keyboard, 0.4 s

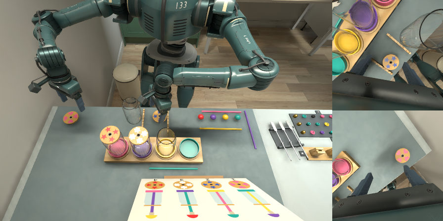R -366 562 385, -8 98 -16, -88 0 48, 86. L -29 612 379, -16 98 -8, -43 0 90, 87. Base. Camera 726, 2 84 53, 100 -2 0

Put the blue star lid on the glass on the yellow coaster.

L> d12 f49 w28 e9
